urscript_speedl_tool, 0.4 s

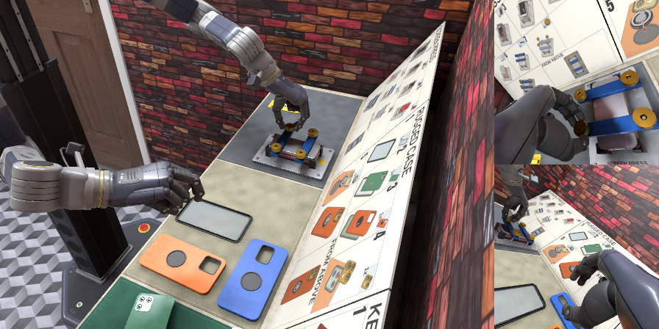R -131 493 469, 50 85 15, 81 -53 24, 37, tips 15 20 125, 24 73 125, 6 73 125, -10 40 66, -21 39 59. L 95 569 809, 0 100 0, -100 0 9, 20, tips 15 -27 124, 24 -63 125, 6 -61 126, -10 -40 66, -21 -39 59. Base. Camera 635, -2 66 75, 100 3 0

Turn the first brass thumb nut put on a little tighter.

speedl(in_tool([0.000, 0.000, 0.000, 0.00, 0.00, 0.00]), a=5) # right
rq_move(156) # right
set_thumb([0.000, 0.000, 0.000]) # right
set_index([0.000, 0.000, 0.000]) # right
set_middle([0.000, 0.000, 0.000]) # right
set_ring([0.000, 0.000, 0.000]) # right
set_little([0.000, 0.000, 0.000]) # right
speedl(in_tool([0.000, 0.000, 0.000, -0.01, 0.00, 0.44]), a=5) # left
rq_move(249) # left
set_thumb([0.004, -0.023, -0.010]) # left
set_index([-0.002, 0.016, -0.006]) # left
set_middle([-0.001, 0.016, -0.008]) # left
set_ring([0.000, 0.000, -0.009]) # left
set_little([0.002, -0.002, -0.009]) # left
set_base([0.000, 0.000, 0.000])
